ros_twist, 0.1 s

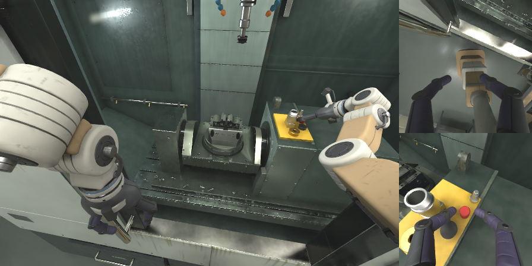R 570 -614 1196, 70 6 -71, 9 -100 0, 35, tips 0 -26 146, 0 25 147. L 293 80 1232, 0 0 -100, 0 -100 0, 55, tips 0 36 146, 0 -36 146. Base. Head -15 40. Camera 98 -25 1627, 74 -20 -64, -26 -97 0

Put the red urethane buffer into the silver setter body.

right_twist: {linear: {x: -0.004, y: 0.001, z: 0.003}, angular: {x: 0.00, y: 0.00, z: 0.00}}
right_gripper: {position: 0.035}
right_thumb: {thumb_x: 0.000, thumb_y: 0.000, thumb_z: 0.000}
right_index: {index_x: 0.000, index_y: 0.000, index_z: 0.000}
left_twist: {linear: {x: 0.000, y: 0.000, z: 0.000}, angular: {x: 0.00, y: 0.00, z: 0.00}}
left_gripper: {position: 0.055}
left_thumb: {thumb_x: 0.000, thumb_y: 0.000, thumb_z: 0.000}
left_index: {index_x: 0.000, index_y: 0.000, index_z: 0.000}
cmd_vel: {linear: {x: 0.000, y: 0.000}, angular: {z: 0.00}}
head: {pan: 0.00, tilt: 0.00}
